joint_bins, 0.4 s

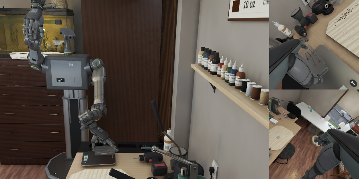R joints 121 10 36 14 -117 24, 711 3 810, 0 0 -100, 100 0 0, 114, tips 18 -13 147, 25 124 148, 5 125 149, -15 125 145, -33 123 122. L joints 43 11 68 -20 -107 81, 746 359 75, -1 -8 -100, -12 -99 8, 114, tips 17 -14 149, 32 -171 115, 4 -158 139, -12 -45 69, -25 -45 65. Torso joints 755. Camera 2211 569 902, -96 1 -27, 0 100 1

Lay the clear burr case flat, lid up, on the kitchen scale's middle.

128 128 128 128 128 128 255 128 128 128 128 128 128 128 128 128 128 128 128 128 128 128 129 122 112 125 141 137 255 128 128 128 128 128 128 128 128 128 128 128 128 128 128 128 128
